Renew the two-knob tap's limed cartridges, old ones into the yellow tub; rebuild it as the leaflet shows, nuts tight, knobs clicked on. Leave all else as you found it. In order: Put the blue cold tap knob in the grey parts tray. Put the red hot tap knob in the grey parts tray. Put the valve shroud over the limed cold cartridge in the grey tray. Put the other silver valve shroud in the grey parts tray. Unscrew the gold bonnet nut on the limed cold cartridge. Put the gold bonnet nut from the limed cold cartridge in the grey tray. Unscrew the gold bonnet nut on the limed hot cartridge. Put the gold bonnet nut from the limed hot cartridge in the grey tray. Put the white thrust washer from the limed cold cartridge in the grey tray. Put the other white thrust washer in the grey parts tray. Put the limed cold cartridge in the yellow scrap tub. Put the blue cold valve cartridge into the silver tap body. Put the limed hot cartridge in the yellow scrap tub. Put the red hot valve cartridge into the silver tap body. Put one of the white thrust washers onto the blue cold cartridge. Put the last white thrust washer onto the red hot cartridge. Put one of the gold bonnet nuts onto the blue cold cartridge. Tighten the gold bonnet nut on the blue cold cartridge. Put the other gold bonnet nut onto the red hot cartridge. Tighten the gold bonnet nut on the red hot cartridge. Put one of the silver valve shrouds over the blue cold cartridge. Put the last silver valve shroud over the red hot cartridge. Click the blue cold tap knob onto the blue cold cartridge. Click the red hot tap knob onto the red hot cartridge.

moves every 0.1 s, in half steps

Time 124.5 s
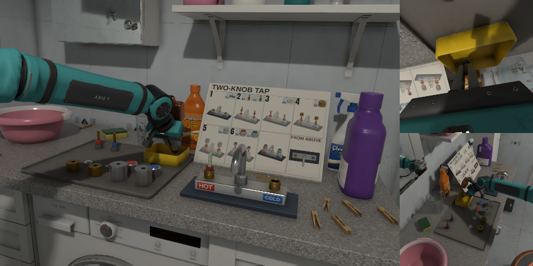C515 R477583503520576561405500531009

hold
R499498498500500500523
R499496498
hold
R497496499
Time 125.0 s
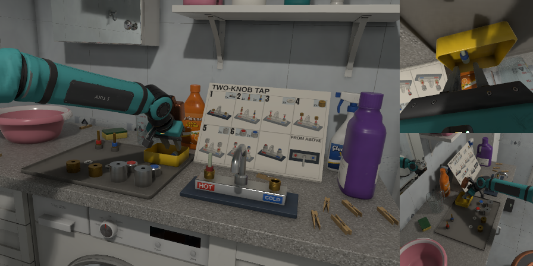C515 R478583503520577561405500531032

R497494499
R497480499
R494462500498498501500
R469448508490494501500
R439442518478490503500
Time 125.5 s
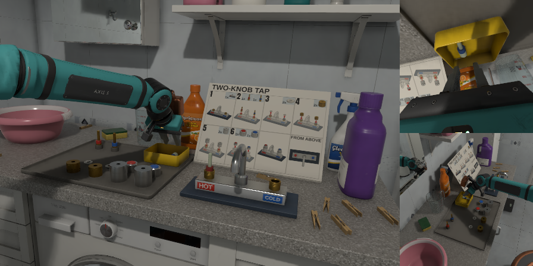C515 R477579504519577560405500530032

R412452528468484504500
R397464533460482506500
R392478536458480505500
R389484536456480507500
R387484535457480507500
